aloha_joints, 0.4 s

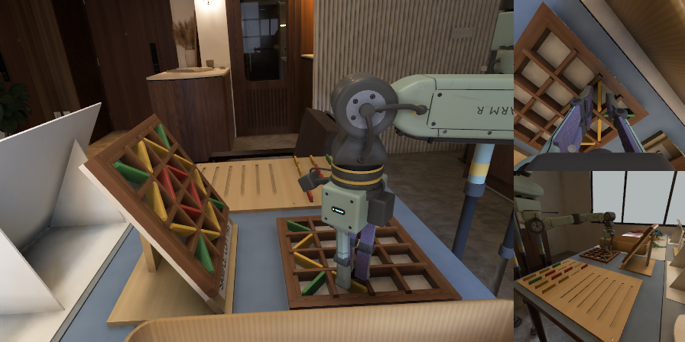R joints -60 97 88 88 83 92 34, 768 149 38, 0 0 -100, 89 46 0, 21. Torso joints 589. Base. Camera 1001 452 354, -28 -88 -38, -94 33 -5
[-1.043, 1.699, 1.536, 1.538, 1.441, 1.612, 0.595, 0.18, 0.589, 0.000, 0.000, 0.000]

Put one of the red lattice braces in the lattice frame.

[-1.041, 1.715, 1.520, 1.533, 1.426, 1.628, 0.604, 0.18, 0.589, 0.000, 0.000, 0.000]
